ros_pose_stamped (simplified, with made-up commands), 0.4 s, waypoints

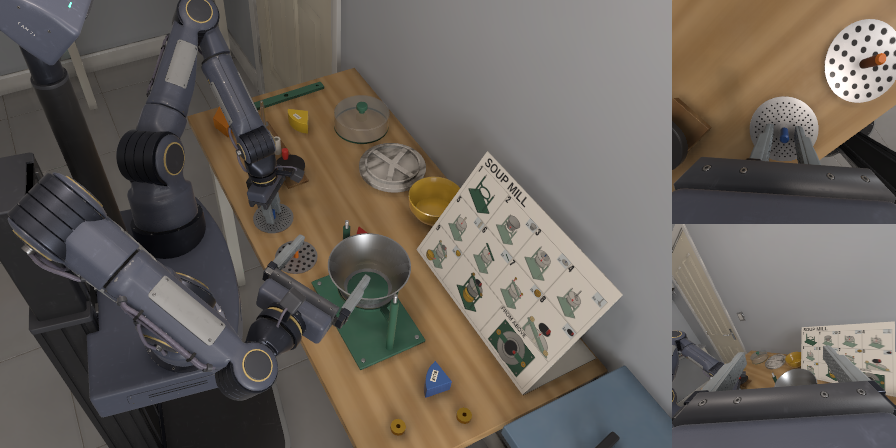R 316 -276 425, 72 69 -7, 67 -72 -20, 110. L 306 215 18, 8 -6 -99, -59 -81 0, 30. Base. Camera 152 -863 1225, 19 63 -76, 96 -28 0
right_pose: {position: {x: 0.3156, y: -0.2757, z: 0.4255}, orientation: {x: -0.703, y: -0.203, z: -0.604, w: 0.316}}
right_gripper: {position: 0.1100}
left_pose: {position: {x: 0.3059, y: 0.2153, z: 0.0183}, orientation: {x: 0.949, y: -0.312, z: 0.050, w: 0.016}}
left_gripper: {position: 0.0296}
base: {forward: 0.0000, left: 0.0000, turn_left: 0.000}

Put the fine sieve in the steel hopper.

right_pose: {position: {x: 0.3154, y: -0.2758, z: 0.4255}, orientation: {x: -0.703, y: -0.203, z: -0.604, w: 0.316}}
left_pose: {position: {x: 0.3056, y: 0.2156, z: 0.0188}, orientation: {x: 0.949, y: -0.312, z: 0.050, w: 0.016}}
left_gripper: {position: 0.0000}
base: {forward: 0.0000, left: -0.0001, turn_left: 0.000}
